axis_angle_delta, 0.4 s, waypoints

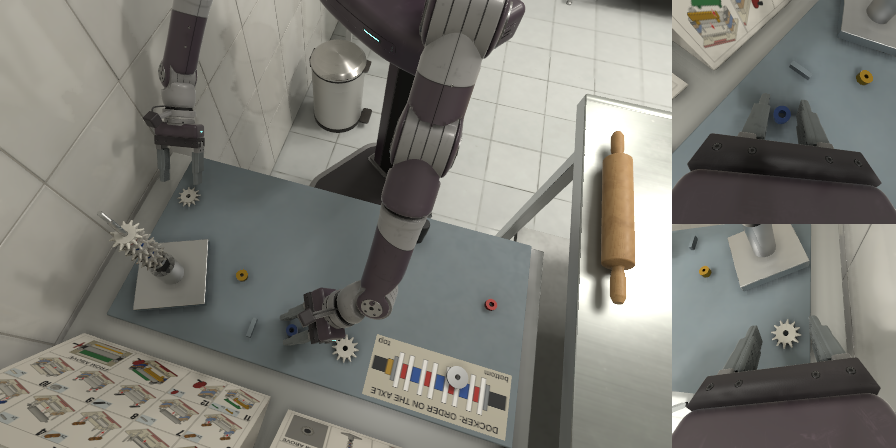R 583 -63 77, 51 54 -67, 72 -69 0, 67. L 577 366 40, 67 -33 -67, -45 -89 0, 39. Base. Camera 593 533 849, -26 -33 -91, -80 61 1

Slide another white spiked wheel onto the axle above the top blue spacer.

right position: 0.0 0.0 0.0
left position: 0.0 0.0 -0.4; rotation: 0.77 -0.62 0.16 0.4
base: 0.0 0.0 0.0
